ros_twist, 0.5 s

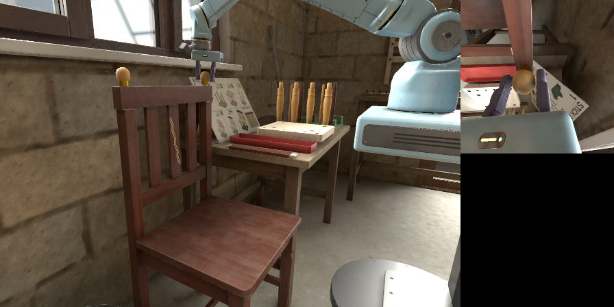R 732 46 906, 8 2 -100, 97 24 8, 43. Camera 115 872 892, 49 -83 -25, -86 -51 1

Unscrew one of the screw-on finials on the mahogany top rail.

twist: {linear: {x: -0.015, y: -0.038, z: 0.000}, angular: {x: 0.00, y: -0.02, z: -2.16}}
gripper: {position: 0.043}
